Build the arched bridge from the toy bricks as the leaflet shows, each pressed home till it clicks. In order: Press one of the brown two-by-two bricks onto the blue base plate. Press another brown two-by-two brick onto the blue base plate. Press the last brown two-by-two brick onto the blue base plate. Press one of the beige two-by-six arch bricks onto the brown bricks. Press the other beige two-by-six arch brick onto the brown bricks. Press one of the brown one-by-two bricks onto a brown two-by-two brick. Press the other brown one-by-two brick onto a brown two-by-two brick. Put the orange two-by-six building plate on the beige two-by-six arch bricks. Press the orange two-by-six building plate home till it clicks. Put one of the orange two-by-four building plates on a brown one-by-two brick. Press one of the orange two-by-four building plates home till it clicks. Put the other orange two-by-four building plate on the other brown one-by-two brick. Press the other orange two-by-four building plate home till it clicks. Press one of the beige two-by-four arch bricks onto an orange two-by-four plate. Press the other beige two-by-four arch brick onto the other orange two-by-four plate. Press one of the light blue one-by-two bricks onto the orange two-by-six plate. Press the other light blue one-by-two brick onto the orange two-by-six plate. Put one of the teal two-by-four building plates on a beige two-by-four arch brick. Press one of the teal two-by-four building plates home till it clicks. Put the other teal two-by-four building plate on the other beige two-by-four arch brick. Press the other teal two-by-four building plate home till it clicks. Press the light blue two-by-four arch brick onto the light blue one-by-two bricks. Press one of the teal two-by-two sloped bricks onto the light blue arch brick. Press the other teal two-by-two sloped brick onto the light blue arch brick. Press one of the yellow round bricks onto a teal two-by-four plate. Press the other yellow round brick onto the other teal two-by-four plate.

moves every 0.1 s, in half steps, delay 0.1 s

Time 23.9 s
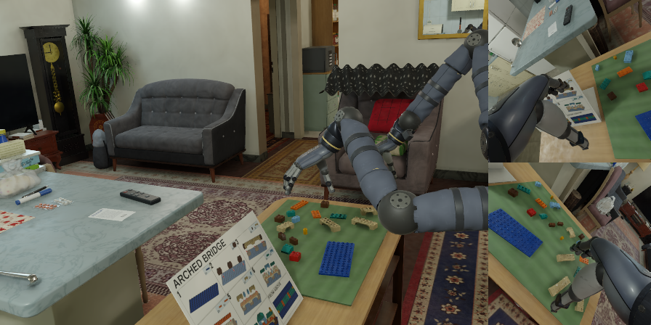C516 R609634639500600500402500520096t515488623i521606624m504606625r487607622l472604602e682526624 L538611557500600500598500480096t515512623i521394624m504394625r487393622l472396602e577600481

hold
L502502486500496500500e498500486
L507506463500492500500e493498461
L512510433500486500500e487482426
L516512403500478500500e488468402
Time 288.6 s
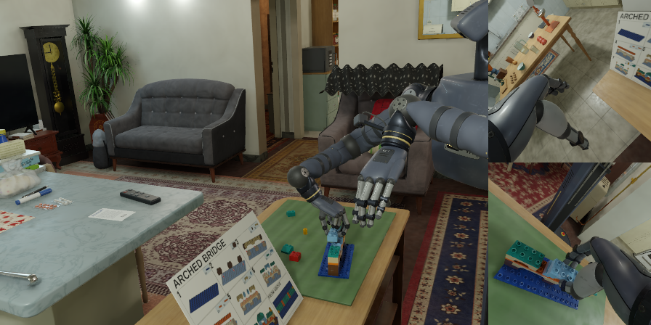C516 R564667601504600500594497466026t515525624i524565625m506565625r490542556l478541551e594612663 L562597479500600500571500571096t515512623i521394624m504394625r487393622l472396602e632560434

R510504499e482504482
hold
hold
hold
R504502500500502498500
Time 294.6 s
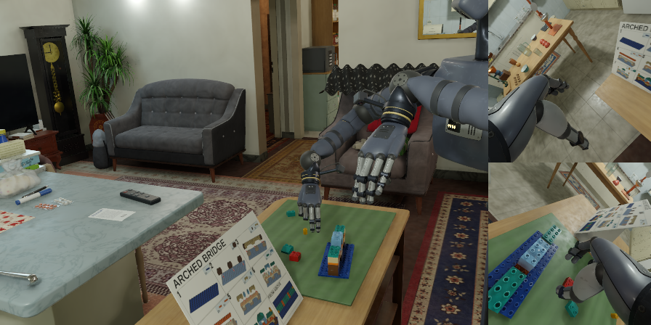C516 R549664610501600495474496403053t515513624i524580625m506581625r490540566l478539560e611584682 L562584479500600500570500571096t515512623i521394624m504394625r487393622l472396602e632547434

R478528514500572502500e528558483
R478526514500572502500e550592468
R476526515502574502500e563618447
R476526515502574502500e564632423
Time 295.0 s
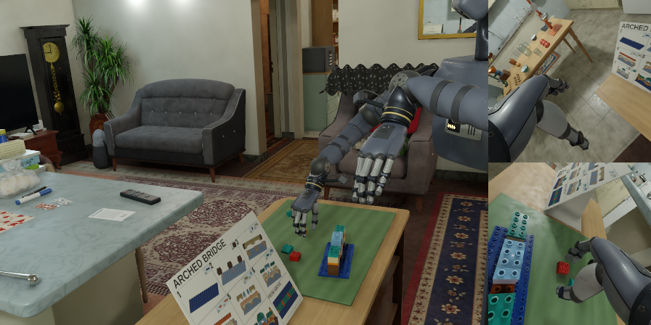C516 R542670613498600495428495431053t515513624i524580625m506581625r490540566l478539560e619591681 L561584479500600500571500571096t515512623i521394624m504394625r487393622l472396602e632547434

R474526515502574502500
R474526515502574500500
R474524513504574500500
R474522513504574500500
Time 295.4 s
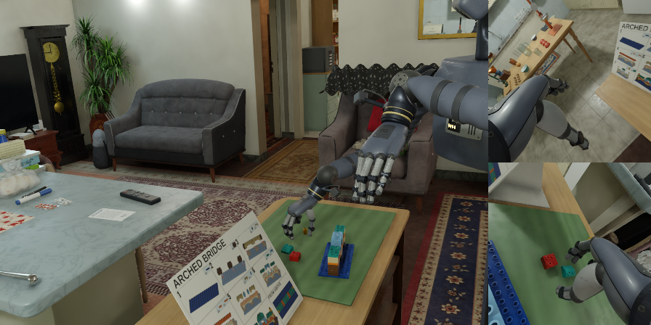C516 R536675617496600497402495479053t515513624i524580625m506581625r490540566l478539560e634615665 L562584479500600500571500571096t515512623i521394624m504394625r487393622l472396602e632547434

R475520511502574500500
R475518509502570500500
R477518509502566500500
R481516508502554500500e448524413
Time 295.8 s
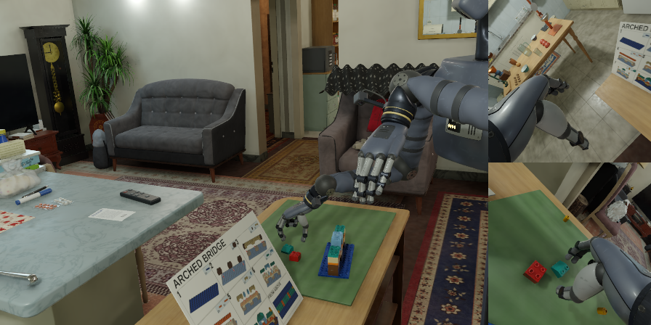C516 R530679620495600500406496533053t515513624i524580625m506581625r490540566l478539560e635630640 L562584479500600500571500571096t515512623i521394624m504394625r487393622l472396602e632547434

R485512506502542500500e444510445
R490510503502530500500e450504464
R496508502502518500500
hold
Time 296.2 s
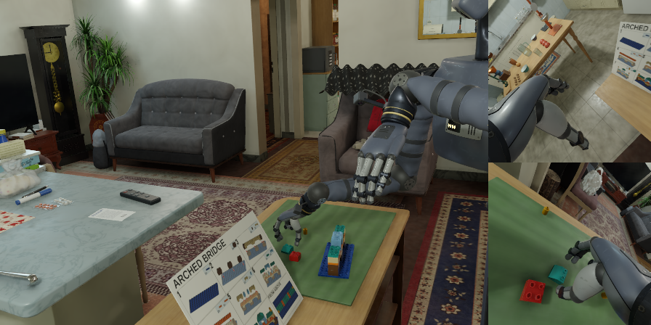C516 R527682622496600502421495562053t515513624i524580625m506581625r490540566l478539560e630633629 L562584479500600500571500571096t515512623i521394624m504394625r487393622l472396602e632547434

R502502500500502500500
hold
hold
R500510502t500503500i500497500m500498500
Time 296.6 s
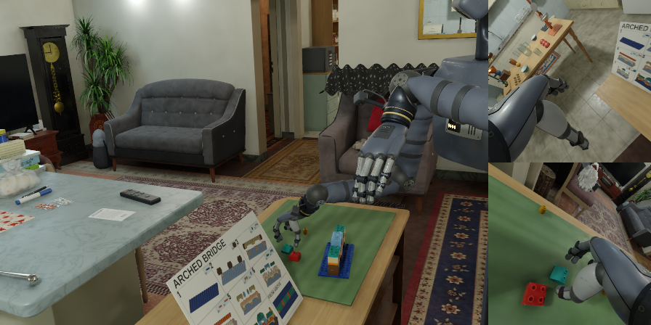C516 R526683622496600503424495564053t515513624i524580625m506581625r490540566l478539560e629633627 L562584479500600500571500571096t515512623i521394624m504394625r487393622l472396602e632547434

R500520502t500505500i500495500m500495500
R502526500t500505500i500495500
R504526500t500505500i500495500m500495500
R504520500t500504500i500495500m500496500
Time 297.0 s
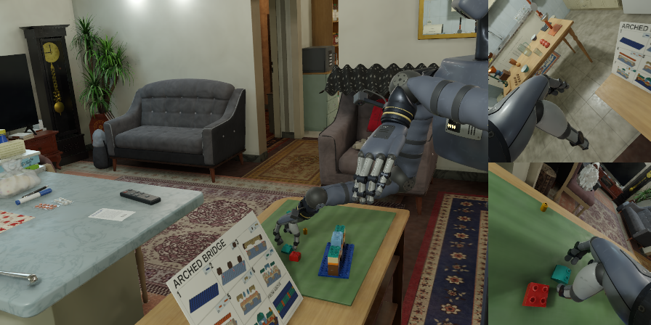C516 R526686622496600503423495564044t515517624i524576625m506577625r490540566l478539560e628634627 L562584479500600500571500571096t515512623i521394624m504394625r487393622l472396602e632547434

R502512500t500504500i500495500m500496500
R502506500t500504500i500495500m500496500
Rt500504500i500495500m500496500
Rt499504500i500495500m500496500
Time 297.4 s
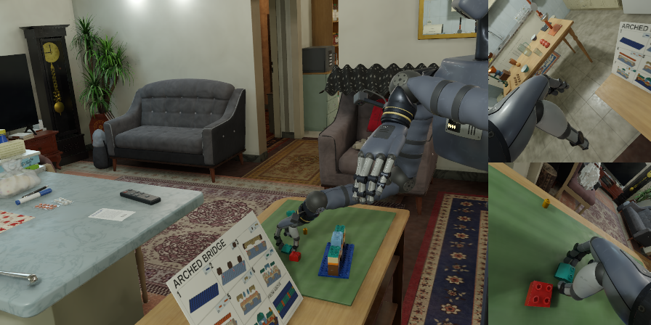C516 R526689622496600503424495564034t516522624i524570625m506572625r490540566l478539560e628634626 L562584479500600500571500571096t515512623i521394624m504394625r487393622l472396602e632547434

Rt499505500i500495500m500496500
Rt499500500i500500499m500496501
Rt500502499i500498499m500501500
Rt501513497i499493498m500496498r500500499l500500499
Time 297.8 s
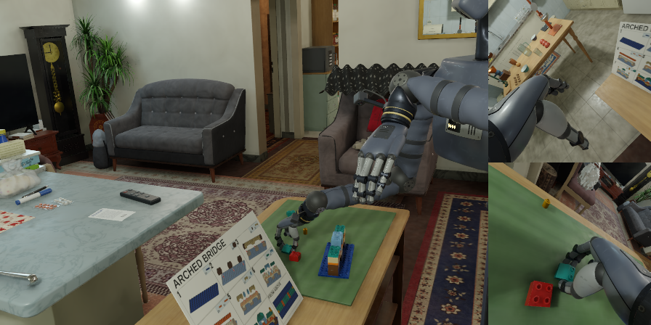C516 R526689622496600503424495564029t515523625i524567626m506568626r490540566l478539560e628634626 L562584479500600500571500571096t515512623i521394624m504394625r487393622l472396602e632547434

Rt503525493i498487497m499490496r500500497l501500497
Rt504533489i497483495m499485494
Rt504531489r500500497
Ri498483495r500500497l501500498
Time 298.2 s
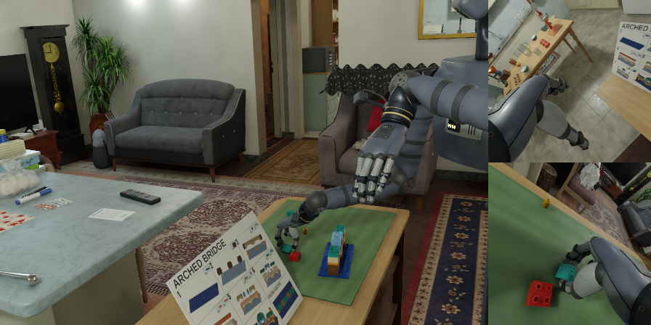C516 R526689622496600503424495564026t515525624i524566625m506567625r490540563l479540557e628634626 L562584479500600500571500571096t515512623i521394624m504394625r487393622l472396602e632547434

Rl500500498
Rr500500497l500500498
Ri498483494r500500497l500500498
hold
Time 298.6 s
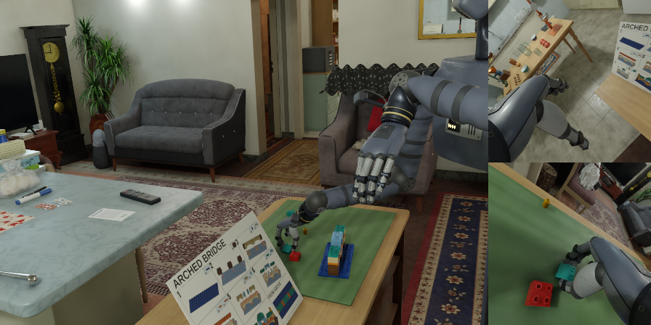C516 R526689622496600503424495564026t515526624i524566626m506567625r490540561l479540555e628634626 L562584479500600500571500571096t515512623i521394624m504394625r487393622l472396602e632547434

R502498500r500501497l500501498
R502478500
R506456499
R525440489500494500500r500501499l500501499
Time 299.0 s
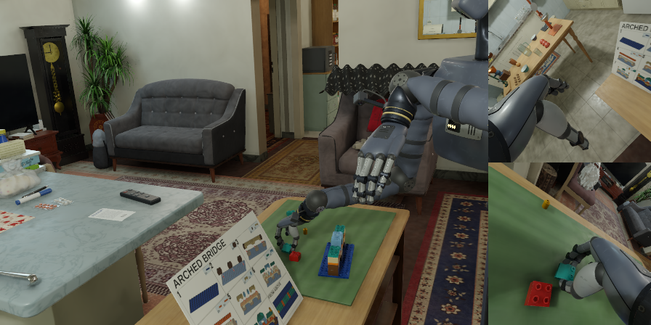C516 R526687622496600503423495564026t515526624i524566625m506567625r490541557l478540553e629634626 L562584479500600500571500571096t515512623i521394624m504394625r487393622l472396602e632547434

R547430473500488500500
R578428455500480500500e541500515
R600432439498472500500r499501499l500501499e556496519
R611442433498468500500e565492516
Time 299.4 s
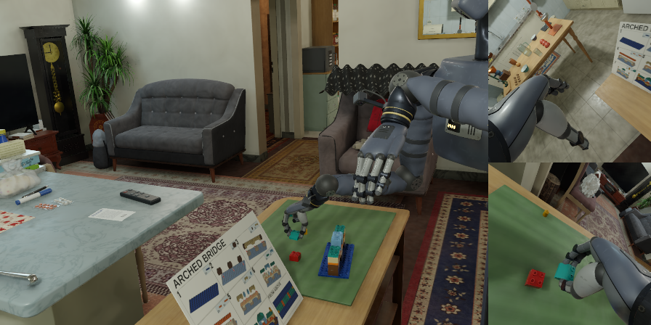C516 R535672616495600503418495557026t515526624i524566625m506567625r490542556l478541552e637633630 L562584479500600500571500571096t515512623i521394624m504394625r487393622l472396602e632547434

R609456432498470500500e561490511
R593476445498474500500
R574492456498480500500
R550506472498486500500
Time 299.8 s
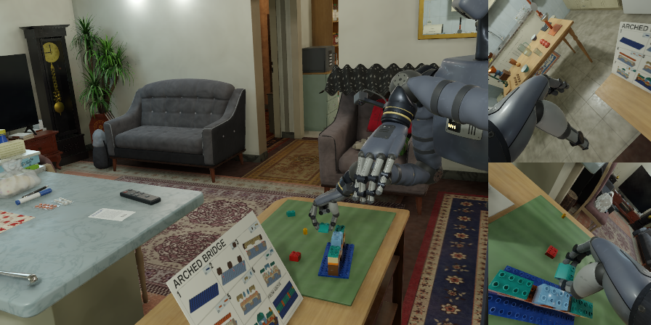C516 R557662602494600500408495538026t515526624i524566625m506567625r490542556l478542551e655630634 L562584479500600500571500571096t515512623i521394624m504394625r487393622l472396602e632547434

R528514483498492500500
R513516493e480506502
R506514501e469506508
hold
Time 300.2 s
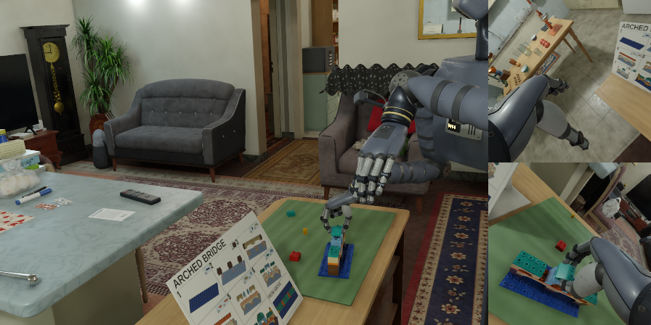C516 R564663597494600499405495532026t515526624i524566625m506567625r490542556l478542551e661628636 L562584479500600500571500571096t515512623i521394624m504394625r487393622l472396602e632547434

hold
R502502500
hold
hold
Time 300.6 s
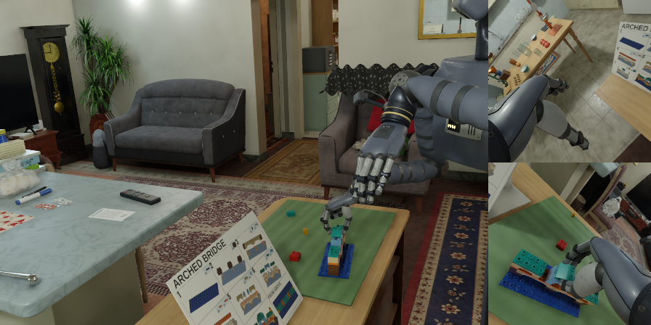C516 R564664598495600499405495532026t515526624i524566625m506567625r490542556l478542551e660627638 L562584479500600500571500571096t515512623i521394624m504394625r487393622l472396602e632547434

hold
hold
R502502502
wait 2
R504504502498502500500
R503508504498504500500
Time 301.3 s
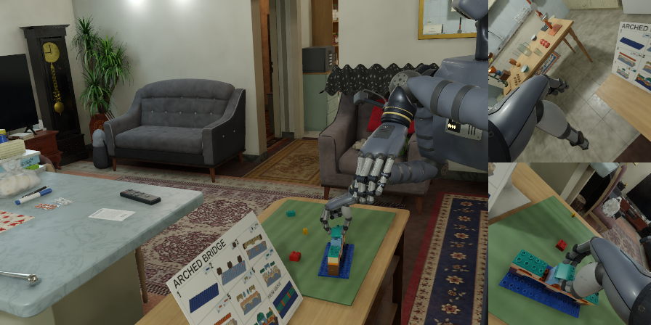C516 R564664598495600499405495532026t515526624i524566625m506567625r490542556l478542551e660627638 L562584479500600500571500571096t515512623i521394624m504394625r487393622l472396602e632547434

R504510502
R502510502
R502510500
R502512500
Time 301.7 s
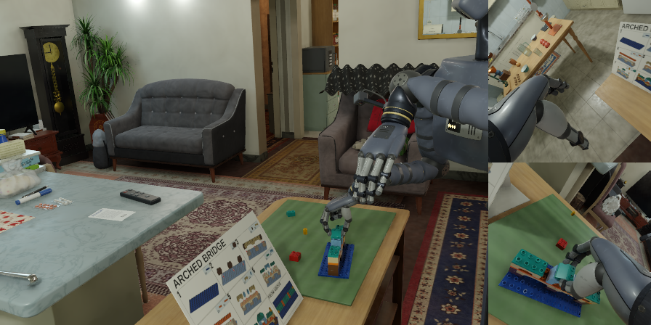C516 R564666598495600498406496534026t515526624i524566625m506567625r490542556l478542551e660627637 L562584479500600500571500571096t515512623i521394624m504394625r487393622l472396602e632547434

R504518500
R504526502
R504524502
R504518502
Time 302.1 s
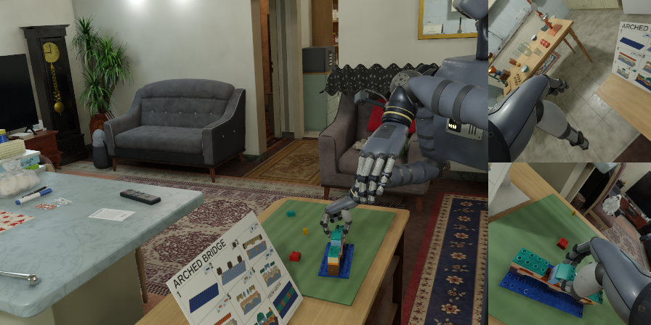C516 R564667598494600498406495534026t515525624i524565625m506566624r490542556l478542551e661627637 L562584479500600500571500571096t515512623i521394624m504394625r487393622l472396602e632547434

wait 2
R504512502t502517496i499492498m500493498
R504506502t500501500i500499500m500499500
Rt500498500i500501500m500501500
R504506502t500497500i500503500m500503500
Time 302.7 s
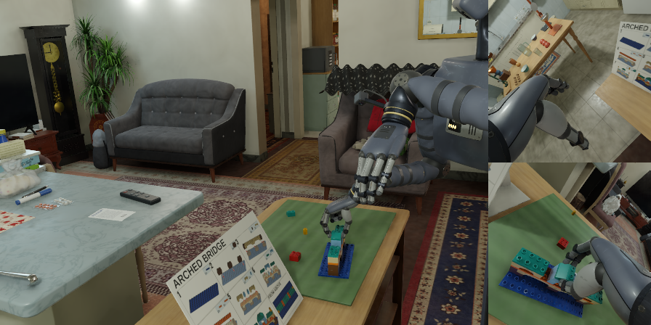C516 R564667598494600498406495534027t515524624i524566625m506567625r490542556l478542551e661627637 L562584479500600500571500571096t515512623i521394624m504394625r487393622l472396602e632547434

R504502500t500497500i500504500m500504500
R504496500t500493500i500509500m500508500r500499502l500499501
R502478500t500490500i500512500m500511500r500498506l501498504
R502462504t500492500r500499505l500499503
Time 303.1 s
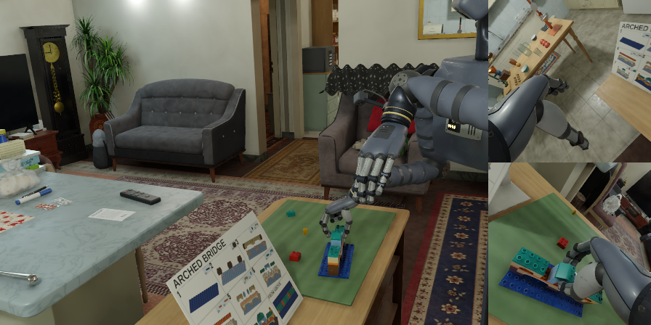C516 R564667598495600498406496534036t515520625i524571626m506572625r490542556l478542551e661627637 L562584479500600500570500571096t515512623i521394624m504394625r487393622l472396602e632547434

R497462522500498500500t500496500l501498505
R491472545500494500500r500500502l500500503e463496536
R483486575500490500500r500500502l500500503e464482562
R476496598500488500500r500500502l500500502e471470577
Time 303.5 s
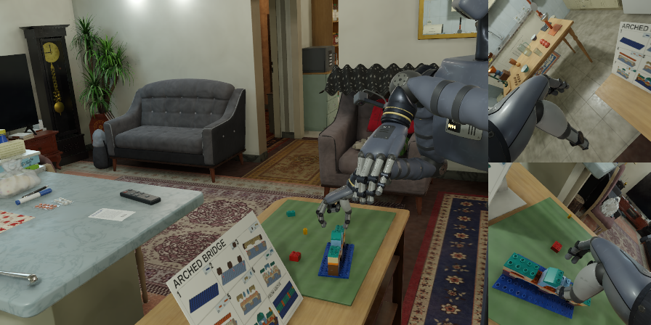C516 R563659603495600498405496532053t514512625i524580625m506580625r490541561l478540556e659626642 L562584479500600500571500571096t515512623i521394624m504394625r487393622l472396602e632547434

R473504612500486500500i499500500r500500502e474458583
R472512619502484500500r500500502e474448585
R471520623502484500500r500500502l501500501
R469526621500484502500r500500502
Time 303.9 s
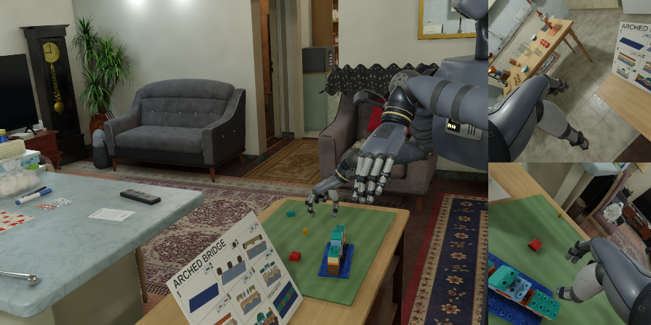C516 R557659626495600499402496521053t514512625i524580625m506581625r490541564l478540558e658615661 L562584479500600500571500571096t515512623i521394624m504394625r487393622l472396602e632547434

R469530621500484502500
R471534621502482500500l500499501
R471538621502482500500
R472538619502484500500e419430557
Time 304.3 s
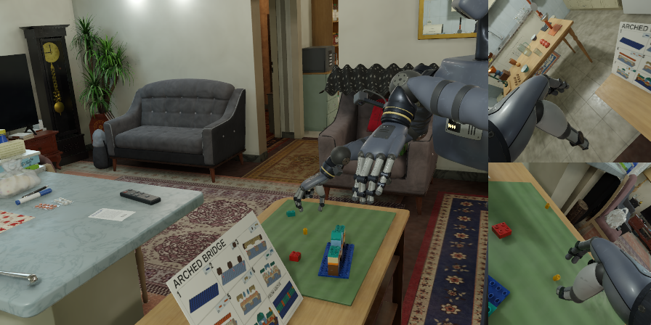C516 R550666652496600499400496508053t514512625i523580625m506581625r490541566l479540559e654600676 L562584479500600500571500571096t515512623i521394624m504394625r487393622l472396602e632547434

R475534608500486502500e407428549
R479532594500488502500m500500501e392420541
R483528576500490500500e376412529
R489516555500492500500
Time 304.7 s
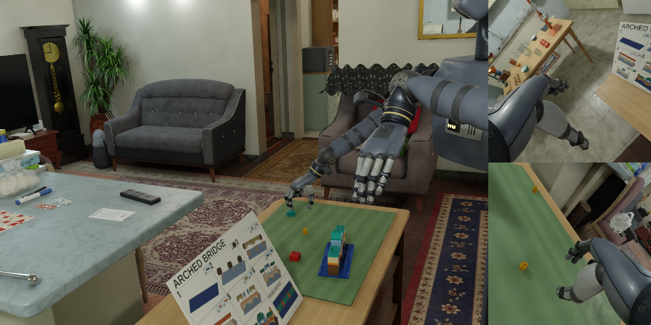C516 R543673676495600498400495496053t514512625i523580625m506581625r490540566l478539560e638581688 L562584479500600500571500571096t515512623i521394624m504394625r487393622l472396602e632547434

R493508537
R498504530502498500500
R498498530502496502500
R503500529500496500500
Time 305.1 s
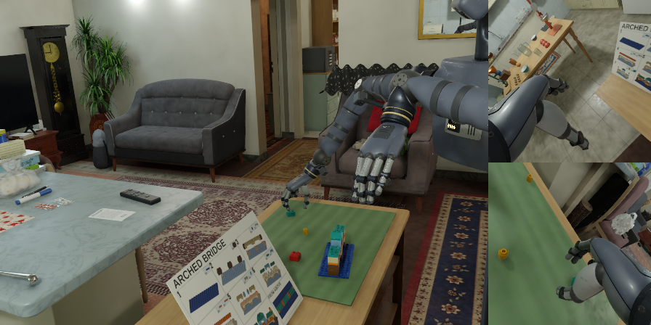C516 R541677685496600499400496492053t514512625i523580625m506581626r490540566l478539560e614564688 L561584479500600500570500571096t515512623i521394624m504394625r487393622l472396602e632547434

R505506525
R505510525500496500500
R502518534500494500500
R497524546502494500500
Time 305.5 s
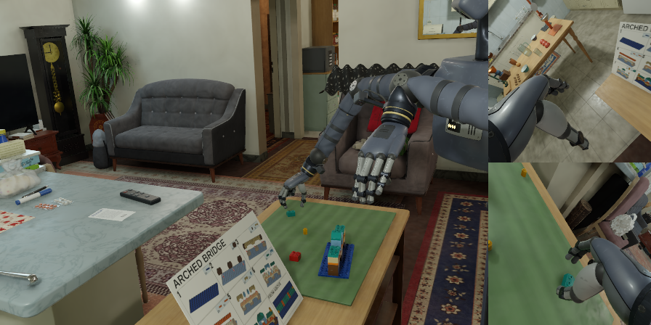C516 R539678693495600499401495489053t514512625i523580625m506581626r490540566l478539560e610566687 L562584479500600500571500571096t515512623i521394624m504394625r487393622l472396602e632547434

R499522538502494500500
R503518523
R505510509
R508502501500500500500
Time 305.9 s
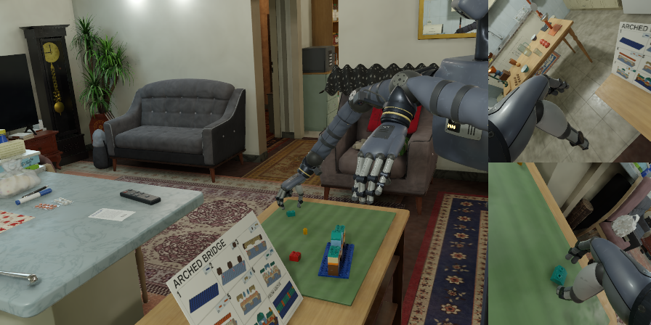C516 R537683701496600499401495485053t514512625i523580625m506581626r490540566l478539560e609575685 L562584479500600500571500571096t515512623i521394624m504394625r487393622l472396602e632547434

hold
R508500497
R508502497t501503500i500497500m500496500
R506510497t501505500i500495500m500494500
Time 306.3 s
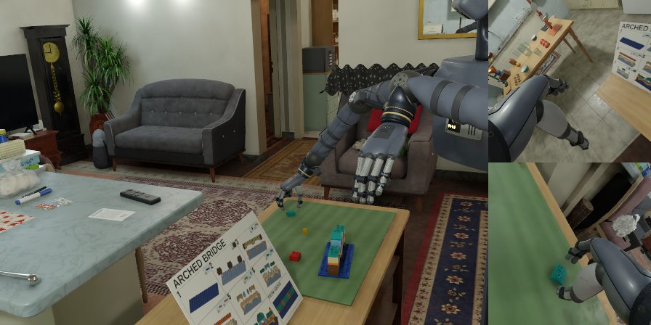C516 R537683701496600499401496485053t514512625i523580625m506581626r490540566l478539560e609576684 L562584479500600500570500571096t515512623i521394624m504394625r487393622l472396602e632547434

R506518499
R504522497t500505500i500495500m500494500
R506524497t500504500i500495500m500494500
R506520499t500504500i500495500m500494500
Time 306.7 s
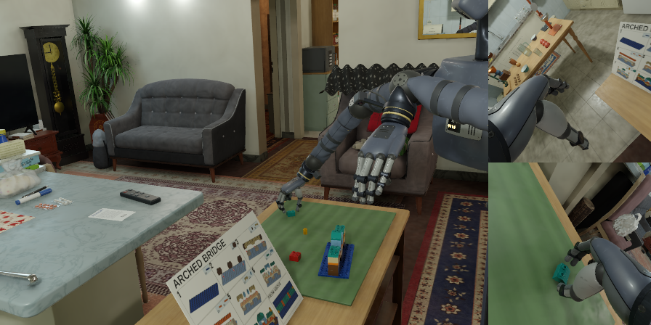C516 R536687701496600499401496485041t515518625i523574625m506573626r490540566l478539560e609579683 L562584479500600500571500571096t515512623i521394624m504394625r487393622l472396602e632547434

R506514499t500504500i500495500m500494500
R504506498t500505500i500495500m500494500
Rt500505500i500495500m500494500
R508502497t500505500i500495500m500499500
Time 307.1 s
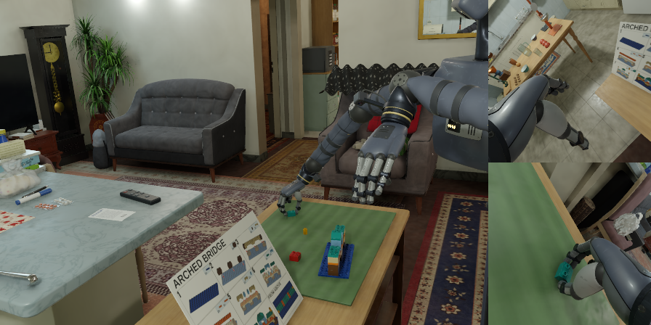C516 R536689702496600499401496485030t515522625i523568625m506566626r490540566l478539560e608583681 L562584479500600500571500571096t515512623i521394624m504394625r487393622l472396602e632547434

Rt500500499i500495500m500500499
Rt501512497i500495498m500493497r500500499l501500499
Rt502523494i499490497m499487495r500500497l501500497
Rt503534489i498486495m499483493
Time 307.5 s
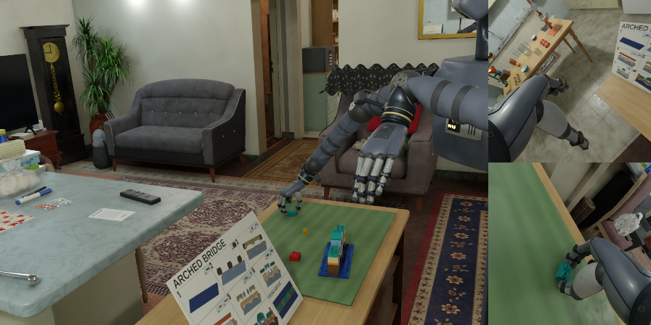C516 R536689701496600499401496485028t515523624i524565625m506565625r490540565l479539559e608583681 L562584479500600500571500571096t515512623i521394624m504394625r487393622l472396602e632547434

Rr500500497l501500497
R506500497i498486495r500500497l501501497
R513488479500502500500
R521472460500506500500r500500497l500500498
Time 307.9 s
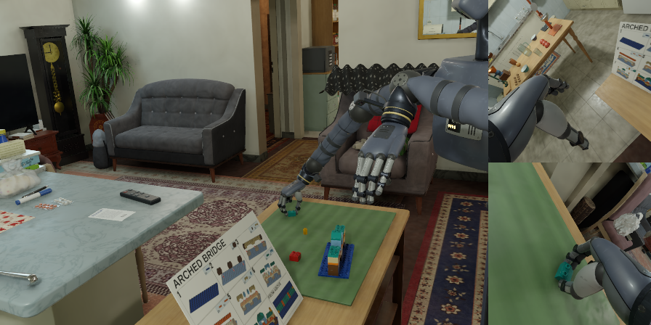C516 R537689701496600499401496485026t515524625i523565625m506565625r490540561l479540555e608583681 L562584479500600500571500571096t515512623i521394624m504394625r487393622l472396602e632547434

R524470453500506500500r500501497l500500498
R524478453500504500500e505462511
R524482454498504500500t503532488r500501497l500501498
R522484454498504500500
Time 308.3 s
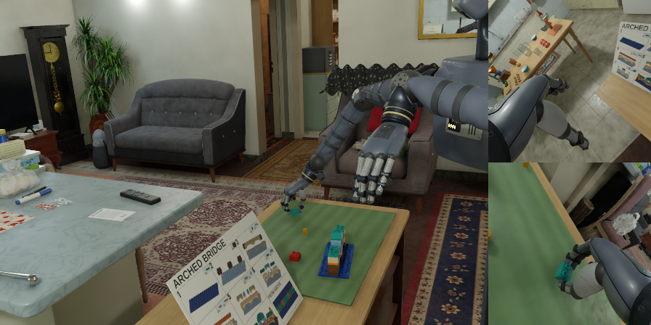C516 R539684691496600500401496489026t515524625i523565625m506565625r490541558l479540553e612573686 L562584479500600500571500571096t515512623i521394624m504394625r487393622l472396602e632547434

R520484454500506500500
R522482452500506500500i498485495r500501499l500501499
R522480448500506502500
R519478444500508502500
